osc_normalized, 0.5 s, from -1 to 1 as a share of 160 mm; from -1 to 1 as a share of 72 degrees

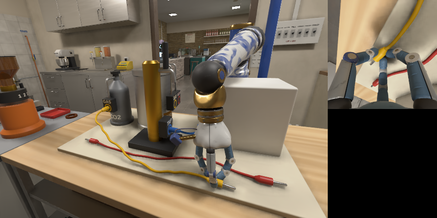R 732 -6 813, 15 15 -98, -99 -5 -16, 15, tips 0 -18 147, 13 9 145, -11 8 145. Base. Camera 1056 20 1114, -84 -42 -34, -43 90 -4

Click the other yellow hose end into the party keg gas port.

[0.000, 0.001, 0.054, 0.000, 0.000, 0.000, 0.99, 0.000, 0.000, 0.000, 0.009, -0.002, 0.000, 0.000, 0.000, 0.000, 0.000, 0.000, 0.000]
